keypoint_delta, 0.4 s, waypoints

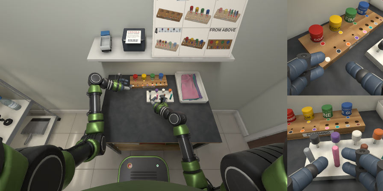R 98 692 422, -2 50 87, 100 0 2, 19, tips 0 -19 146, 12 17 146, -12 17 146. L -109 671 526, 53 62 59, 74 0 -67, 29, tips 0 24 145, 12 -22 147, -12 -23 147. Base. Head 0 57. Camera 787, 0 84 54, 100 0 0

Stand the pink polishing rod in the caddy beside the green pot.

R501521531495501499504501500t500500500i500500500m500500500 L500500500504500497497500503t500500500i500500500m500500500 B500500500
